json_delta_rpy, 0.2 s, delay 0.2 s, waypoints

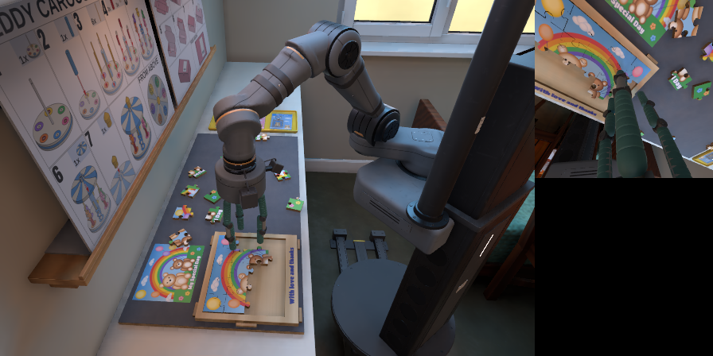R 167 510 47, -2 0 -100, 74 67 -1, 58. Base. Camera -301 779 633, 64 -46 -61, -58 -82 1

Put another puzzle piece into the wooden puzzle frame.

{"arm": {"position": {"x": 98.5, "y": 8.5, "z": -2.0}, "rotation": {"roll": -0.2, "pitch": -0.6, "yaw": 4.6}}, "base": {"forward": 0.3, "left": -0.2, "turn_left": 0.0}}
